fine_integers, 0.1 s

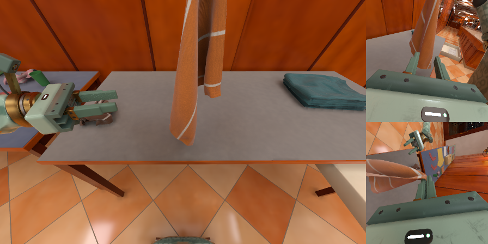R 535 -39 1268, -6 87 -49, -3 49 87, 2. L 444 167 1038, 33 -94 -11, -94 -33 0, 38. Base. Head 0 48. Camera 217 0 1215, 67 0 -74, 0 -100 0
53499,-3929,126826,955,-26780,-15691,187,44436,16686,103772,15477,-10936,13884,3830,0,0,0,-6,8352

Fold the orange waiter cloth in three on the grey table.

54520,-4098,126918,-610,-27346,-15994,40,45096,16166,103818,15787,-10674,14129,3830,-1,0,2,-8,8350
